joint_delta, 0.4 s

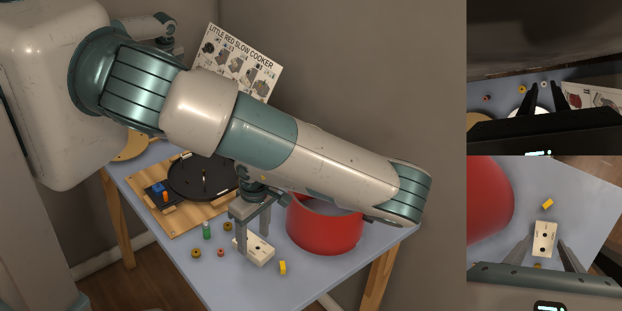R joints 49 53 -102 127 -139 73 3, 333 -254 42, 0 0 -100, -99 15 0, 70. L joints 55 26 -54 42 48 -77 82, 747 414 64, 4 13 -99, 95 -33 0, 33. Torso joints 883. Base. Camera -306 -674 961, 62 46 -64, 58 -81 -2

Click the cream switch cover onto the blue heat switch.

R492492490477487481501500 L500499500499500501500500 B500500500
